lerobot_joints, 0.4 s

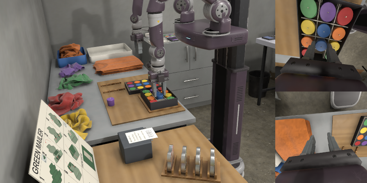R joints 37 21 44 101 1 14 -44, 313 -376 158, 0 1 -100, -11 99 1, 42. L joints -6 39 44 97 13 0 84, 356 155 67, 0 0 -100, -100 0 0, 39. Torso joints 832. Base. Camera 746 1337 634, -21 -89 -40, -96 26 -8
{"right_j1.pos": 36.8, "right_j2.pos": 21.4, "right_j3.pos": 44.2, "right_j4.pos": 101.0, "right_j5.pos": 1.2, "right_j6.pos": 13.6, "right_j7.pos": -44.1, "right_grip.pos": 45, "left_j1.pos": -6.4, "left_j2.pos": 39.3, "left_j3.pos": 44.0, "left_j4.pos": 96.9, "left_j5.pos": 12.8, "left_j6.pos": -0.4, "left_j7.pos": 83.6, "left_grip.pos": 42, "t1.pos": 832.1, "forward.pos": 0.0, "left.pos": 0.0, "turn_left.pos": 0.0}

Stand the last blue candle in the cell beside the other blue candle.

{"right_j1.pos": 36.8, "right_j2.pos": 21.4, "right_j3.pos": 44.2, "right_j4.pos": 101.0, "right_j5.pos": 1.2, "right_j6.pos": 13.6, "right_j7.pos": -44.0, "right_grip.pos": 45, "left_j1.pos": -6.4, "left_j2.pos": 39.2, "left_j3.pos": 45.1, "left_j4.pos": 95.8, "left_j5.pos": 12.7, "left_j6.pos": -0.3, "left_j7.pos": 83.6, "left_grip.pos": 31, "t1.pos": 832.1, "forward.pos": 0.0, "left.pos": 0.0, "turn_left.pos": 0.0}
